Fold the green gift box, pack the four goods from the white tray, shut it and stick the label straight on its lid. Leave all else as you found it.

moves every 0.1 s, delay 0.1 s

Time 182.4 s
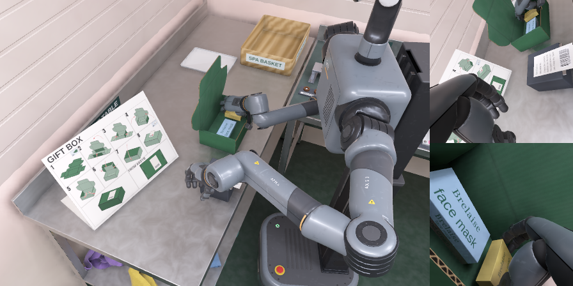C548 R519765532512586550409489540067t515504624i527587625m506589625r484583621e622731521 L488725405475597492530500405031t517477624i526430625m506430624r485430621e572662327

R500514500
R500511500t500507500i500496500m500497500
Rt501500500i500499500m500499500
Rt500499500i500501500m500501500r500501500
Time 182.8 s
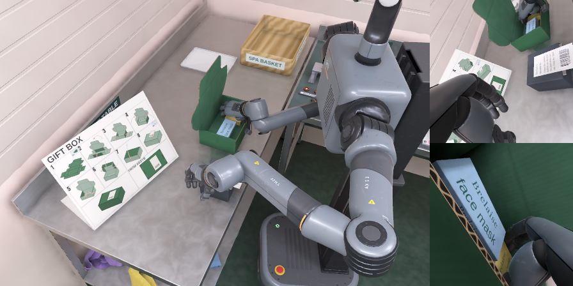C548 R519771532512586550409489540068t515504623i527588625m506589625r484583621e622730521 L488725405475597492530500405031t517477624i526430625m506430624r485430621e572662327

Rt500499500i500502500m500502500r500502500
Rt500499500i500503500m500503500r500503500
Rt500498500i500503500m500503500r500504500
Rt500496500i501505500m500505500r499510500
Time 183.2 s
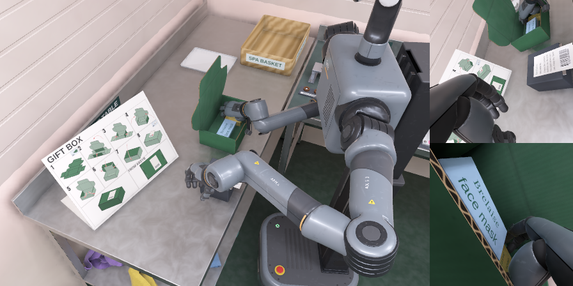C548 R519771532512586550409489540072t516502623i527590625m506591625r484585621e622730521 L488725405475597492530500405031t517477624i526430625m506430624r485430621e572662327

Rt501497500r499510500
Ri500503500
hold
hold
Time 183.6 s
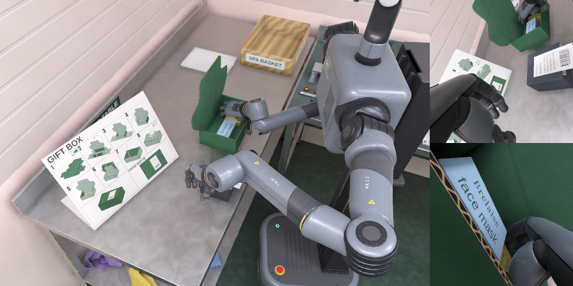C548 R519771532512586550409489540080t516498623i528594625m506595625r483595621e622730521 L488725405475597492530500405031t517477624i526430625m506430624r485430621e572662327

hold
R500486500
R500471500
R500459500e495501500
R501453501500501500500e493502500
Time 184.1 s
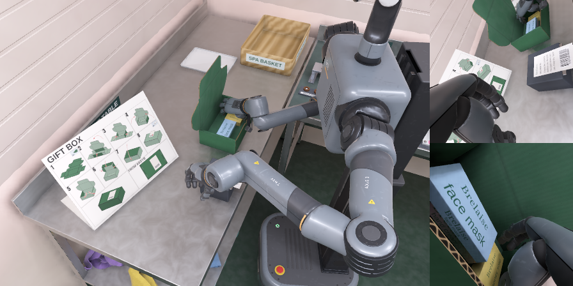C548 R519765532512586549409489540080t517498623i528595625m506596625r483596621e622731520 L488725405475597492530500405031t517477624i526430625m506430624r485430621e572662327

R507457507498503500500e498501499
R515466515497505501500
R525478526495509503500
R531489534494511503500t500504500i500498500m500498500r500498500
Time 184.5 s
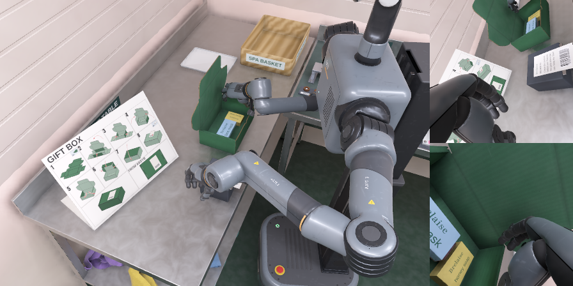C548 R522747535513588547411490544080t517498623i528595625m506596625r483596621e622731520 L488725404475597492530500405031t517477624i526430625m506430624r485430621e572662327

R531498539495509502500t500506500i499492500m500492500r501493500
R528504542496506502500t500506500i499490500m500490500r501490500
R525509544497505502500t500506500i500496500m500495500r500496500
R524512544498504501500t500502500m500500499r500496500
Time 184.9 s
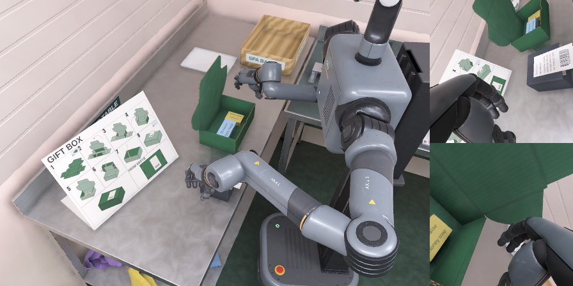C548 R535746551514592537417490556069t517503623i527588625m506589625r484590621e635725520 L488725405475597492530500405031t517477624i526430625m506430624r485430621e572662327

R523512544499503501500t500506501i500498500m500499500e522485506 L500500499
R522512544499503501500t500503500i500498500m500497500r500498500e518486507
R518511544498504501500t500504500m500499500r500499500e511490507
R512510543498504501500t500508500i500496500m500497500e503495509
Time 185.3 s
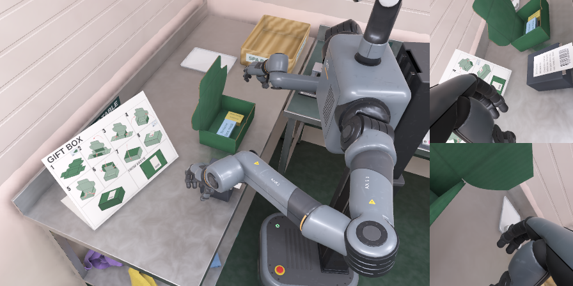C548 R545751570515593534421491560061t517508624i527586625m506587625r484586621e645719522 L488725404475597492530500405031t517477624i526430625m506430624r485430621e572661327

R502508541499503501500t500499500i500499500m500499500e494500515
R491506539499502501500t500498500
R480503537
R471501536500501501500
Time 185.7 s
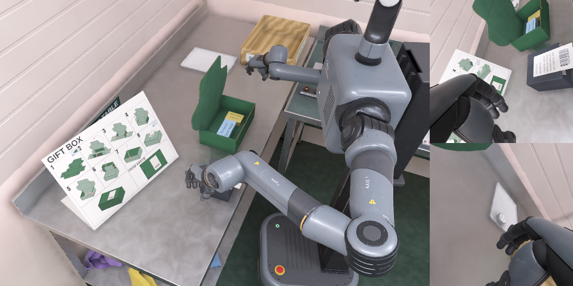C548 R547754588515594530424492564057t517510624i527584625m506585625r484586621e643719528 L488725404475597492530500405031t517477624i526430625m506430624r485430621e572661327

R464500535
R462500533500501500500
R461499533500502500500 L500500500
R462499534
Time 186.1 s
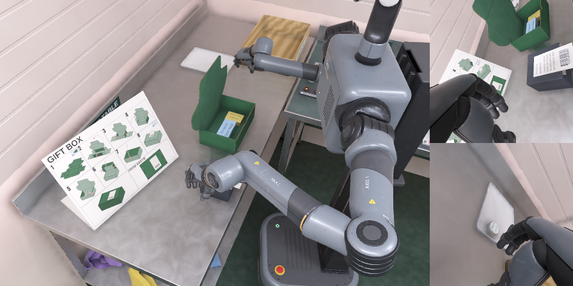C548 R532755603515594529424492565059t517509624i527584625m506585625r484586621e626722540 L488725404475597492530500405031t517477624i526430625m506430624r485430621e572661327

R462499534500501501500e459495524 L500500501
R463499533
R467499528
R474500522
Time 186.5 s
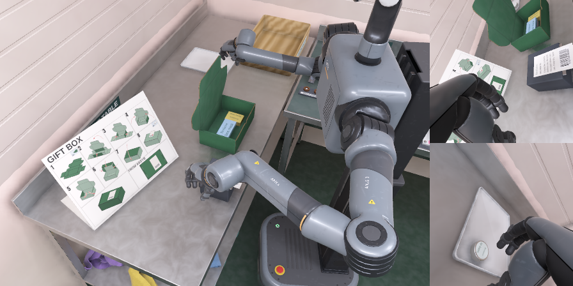C548 R516755618515595528426492567059t517509624i527584625m506585625r484586621e608721551 L488725405475597492530500405031t517477624i526430625m506430624r485430621e572662327

R485500512
hold
hold
hold
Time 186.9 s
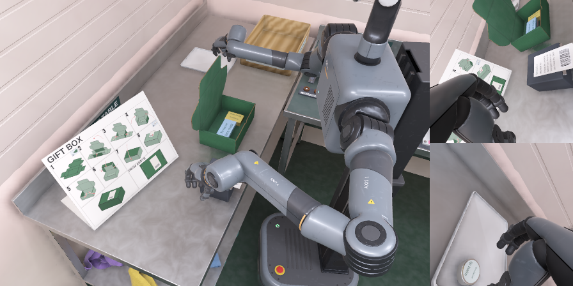C548 R508755624515595528426492567059t517509624i527584625m506585625r484586621e599719554 L488725405475597492530500405031t517477624i526430625m506430624r485430621e572662327

R500500499500501500500
hold
R499506499500500500500t500502500i500499500m500499500r500497500
R499517498t500506500i500497500m500498500
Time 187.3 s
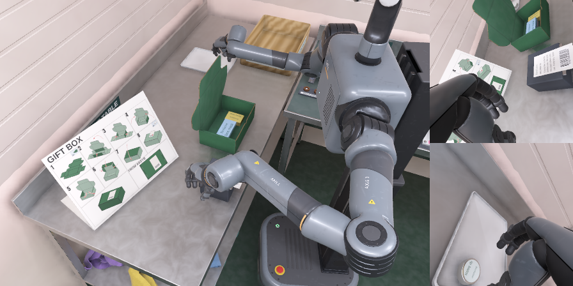C548 R509755624515595528426492567059t517509624i527584625m506585625r484586621e599719553 L488725405475597492530500405031t517477624i526430625m506430624r485430621e572662327

R498525498t500502500i500499500m500499500 L501499499
R498528498t500506500i500496500m500498500
R498526498t500499500i500499500m500499500
R499522500i500500499
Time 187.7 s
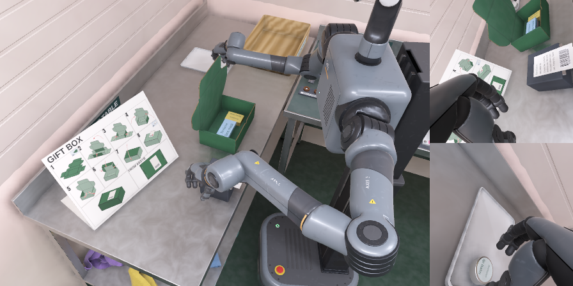C548 R508764623515595528426492567054t517513624i527582625m506583625r484583621e598721551 L488725404475597492530500405031t517477624i526430625m506430624r485430621e572661327

R497514502t500497500i500501500
R495507504i500501500 L500500500
R494505506
R494508506
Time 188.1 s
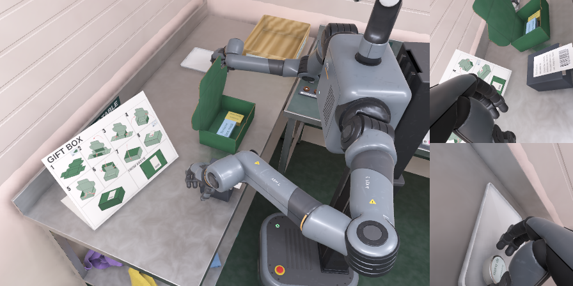C548 R506770624515595528426492567057t515509624i527582625m506583625r484583621e595721550 L489725404475597492530500405031t517477624i526430625m506430624r485430621e572661327

R496509505t502505500
R499509503t503503500i500497500m500497500r500497500
Rt504503501i499492500m500491500r501492500
R501508503i499488500m500488500r501488500
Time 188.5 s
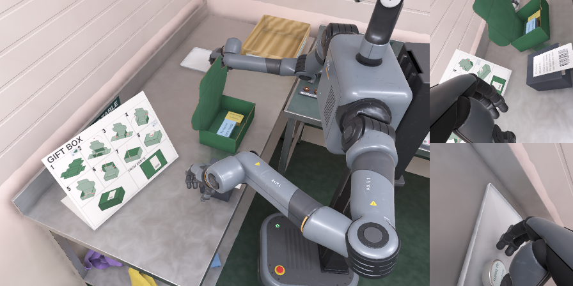C548 R505771625516595528426492567062t513504623i527582625m506582625r484582621e592720551 L489725404475597492530500405031t517477624i526430625m506430624r485430621e572661327

Rt504503501i499488500m500488500r501488500
Rt504507501i500501500m500502500r500497499
Rt504512501i500503500m500505500
Rt504517500i500502499m500504499
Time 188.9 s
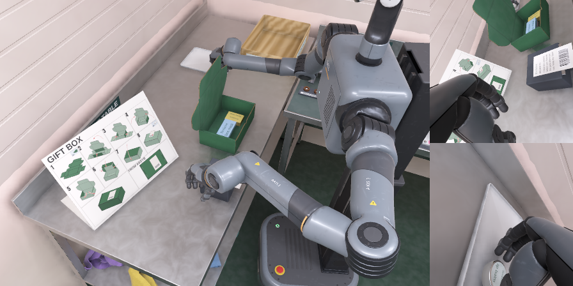C548 R504771625516595528426493567051t513503623i526570625m506570625r485570621e592720551 L489725404475597492530500405031t517477624i526430625m506430624r485430621e572661327

Rt504518500i500497499r500501500 L499500503
hold
hold
hold
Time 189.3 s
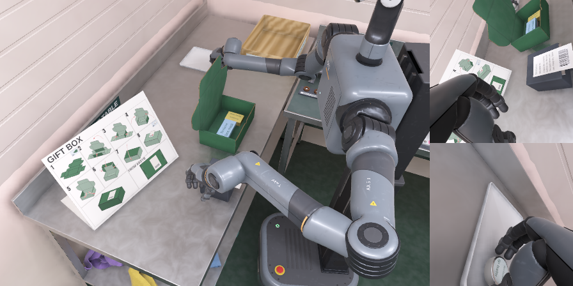C548 R505771625516595528426493567046t513511623i526571624m506575624r485573621e592720551 L489725404475597492530500405031t517477624i526430625m506430624r485430621e572662327

hold
R500508502 L499500501
hold
hold
hold
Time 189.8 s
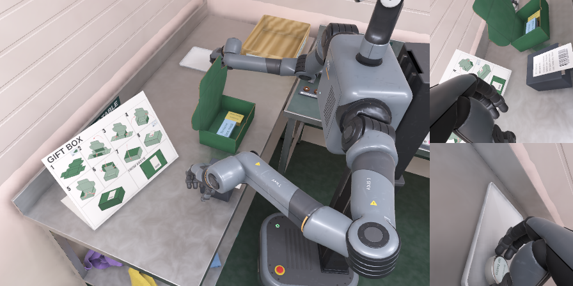C548 R505771625516595528426493567044t513512623i526571624m506574624r485573621e592720551 L489725404475597492530500405031t517477624i526430625m506430624r485430621e572661327

hold
hold
hold
hold
hold
hold
hold
hold
hold
hold
L498500503
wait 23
R500505503
R500494503
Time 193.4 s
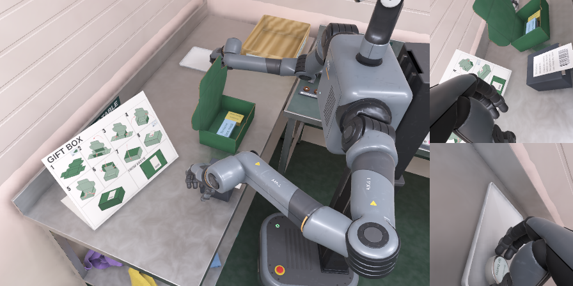C548 R505771625516595528426493567044t513512623i526571624m506574624r485573621e592720551 L489725404475597492530500405031t517477624i526430625m506430624r485430621e572661327

R500481502
R500471502
R501469500t501509499i499493500m500492500r500495500
R501480499t500500501i500500501m500499501r500498500
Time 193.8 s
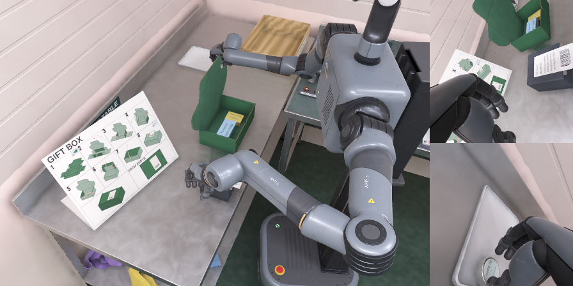C548 R505764626515595528426492567036t517520623i526571624m506574624r485573621e594720552 L488725405475597492530500405031t517477624i526430625m506430624r485430621e572661327

Rt500502501i500498501m500496501r500496500
Rt499502501m500497501
R499501501t500503500i500498500m500498500r500498500
Rt500509498i500494499m500497499
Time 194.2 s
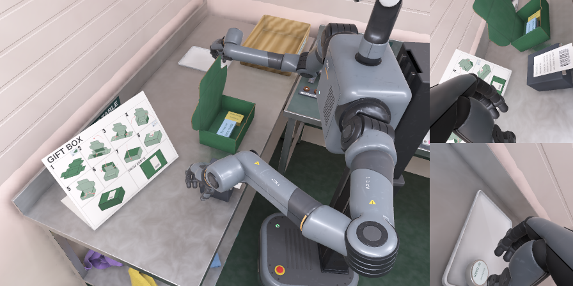C548 R505759625515595528426492567029t517523624i525568625m506570625r485569621e595719553 L488725404475597492530500405031t517477624i526430625m506430624r485430621e572661327

Rt500501500i500499500r500499500
R500499499m500499500
R500499499
Rt500499500
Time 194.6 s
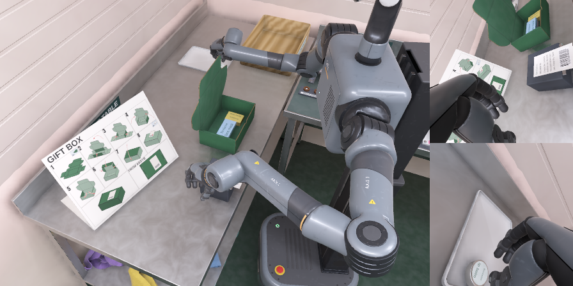C548 R505759625515595528426492567022t517528623i525566625m506567624r486567621e594719553 L488725404475597492530500405031t517477624i526430625m506430624r485430621e572661327

hold
hold
R500500500500504501500t500497500i500503500m500502500r500503500
R500501500499509501500t500492500i501509500m500508500r499508500
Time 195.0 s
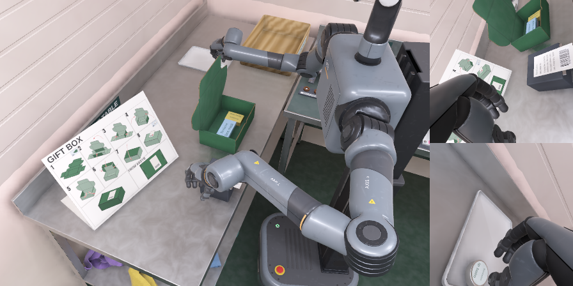C548 R505759625515595528427492567024t517527623i525567625m506567625r486567621e595719553 L488725405475597492530500405031t517477624i526430625m506430624r485430621e572661327

R499501500499513502500t500487500i501514500m500513500r499512500
R500501500499515502500t500486500i501514500m500514500r499513500
R500501501499516502500r499510500
R501501501498517502500t500494500
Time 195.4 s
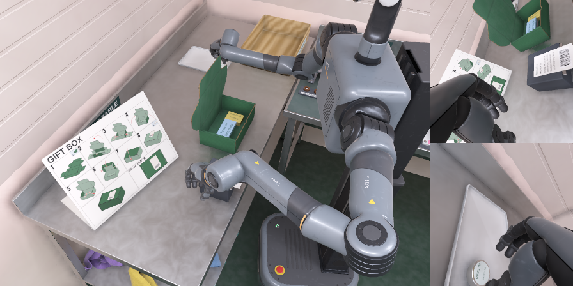C548 R505759625517596523442491581051t517513624i527581625m506581625r484580621e590720551 L488725405475597492530500405031t517477624i526430625m506430624r485430621e572661327

R501501501498517503500
R501501501499516503500i500501500
R501501501499516502500
R501501501499517502500
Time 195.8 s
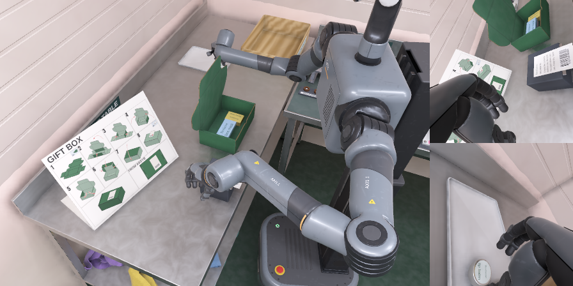C548 R506760626518597516464491593058t517509624i527584625m506584625r484584621e584720549 L488725404475597492530500405031t517477624i526430625m506430624r485430621e572661327

R501501501499517502500
R501501501499517502500
R501501501498516502500
R501501501498516502500
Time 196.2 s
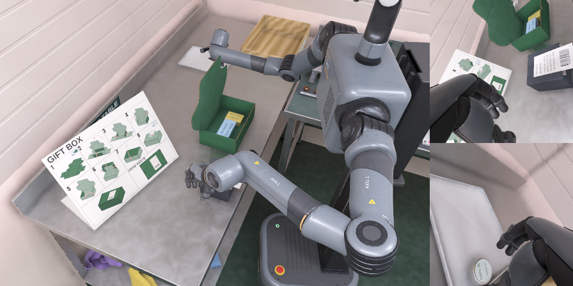C548 R506760626518598509490493599058t516509624i527584625m506584625r484584621e576719547 L488725404475597492530500405031t517477624i526430625m506430624r485430621e572661327

R501501501499514502500
R501500500500511502500
R500500500500506501500
hold
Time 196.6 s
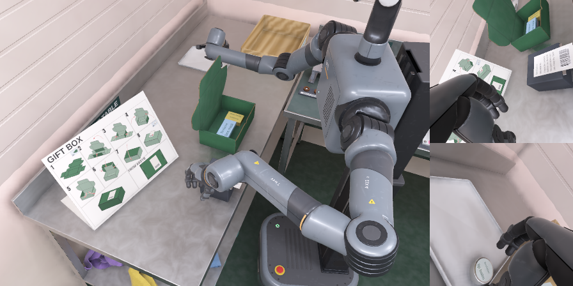C548 R506761626516599504509494599058t516509624i527584625m506584625r484584621e570717547 L488725404475597492530500405031t517477624i526430625m506430624r485430621e572661327

hold
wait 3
R500500501
hold
hold
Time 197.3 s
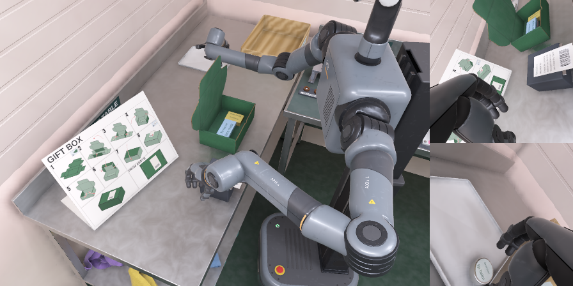C548 R506761626516599504509494599058t516509624i527584625m506584625r484584621e570716547 L488725404475597492530500405031t517477624i526430625m506430624r485430621e572661327

hold
R501512501t500501500i500499500m500499500r500499500
R501524501
R501527501
R500523501
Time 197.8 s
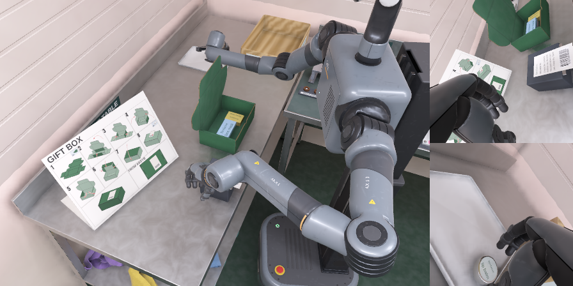C548 R506766627516599504509495599057t517510624i527583625m506583625r484584621e569716546 L488725404475597492530500405031t517477624i526430625m506430624r485430621e572661327

R500514500
hold
Rt501501500
Rt501503500i500498500m500497500r500497500
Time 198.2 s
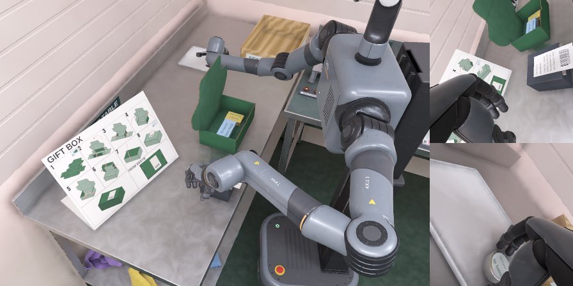C548 R506772627516599504509495599056t516510623i527583625m506583625r484583621e568716546 L488725404475597492530500405031t517477624i526430625m506430624r485430621e572661327

Rt501508500i499492500m500491500r501492500
Rt501512500i499488500m500488500r501488500
Rt501512500i499488500m500488500r501488500
Rt501511500i499494500m500495500r500495500
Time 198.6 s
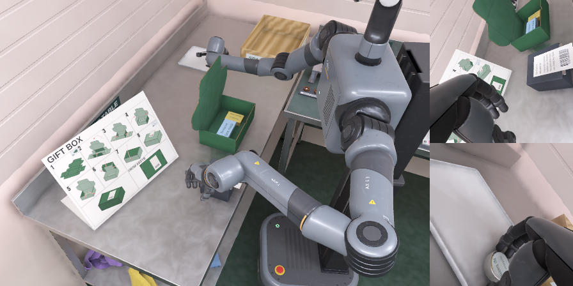C548 R506772627516599504509495599044t516515624i526576625m506575625r485576621e568716546 L488725404475597492530500405031t517477624i526430625m506430624r485430621e572661327

Rt501501500i500498500m500500499r500495500
Rt501506499i500496499m500499499
Rt502511498i500494498m500497499
R501500501t502513498i499493498m500496499r500498500
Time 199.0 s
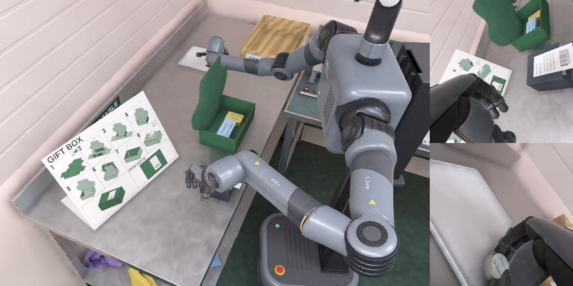C548 R506772627516599504509495599039t516517624i526573625m506572625r486568621e568716546 L488725404475597492530500405031t517477624i526430625m506430624r485430621e572661327

R501489500t502514498i499491498m500495499
R501476501r500498500
R500468500t501509499i499493499m500496499r500498500e506499506
R500469500
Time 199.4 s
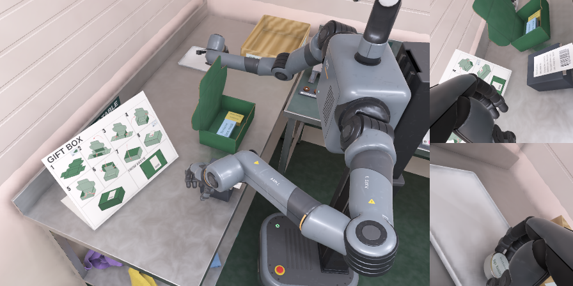C548 R506767627516599504509495599037t516518624i526572625m506571625r486566621e569716546 L488725405475597492530500405031t517477624i526430625m506430624r485430621e572661327

R500481499
R499494500
R499500500
hold
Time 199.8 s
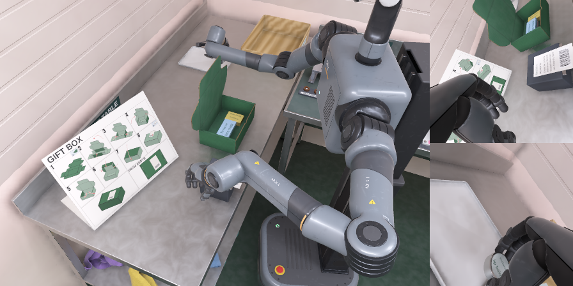C548 R506759627516599504509494599037t516518624i526572625m506571625r486565621e570716548 L488725404475597492530500405031t517477624i526430625m506430624r485430621e572661327

R502498498500499500500
R509492491500495500500
R517484483499490500500
R526477476499486500500t501511498
